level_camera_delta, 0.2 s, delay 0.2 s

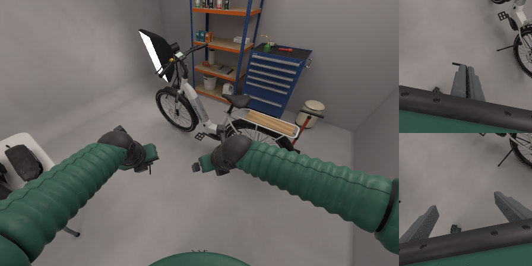R 33 488 335, -18 86 47, 94 1 34, 109. L -198 487 346, -5 88 47, 94 -11 31, 3. Base. Head 0 44. Camera 1626, -1 70 72, 100 1 0

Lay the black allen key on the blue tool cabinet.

R485499499500500498500 L485502499500500498497 B514473468 E500500
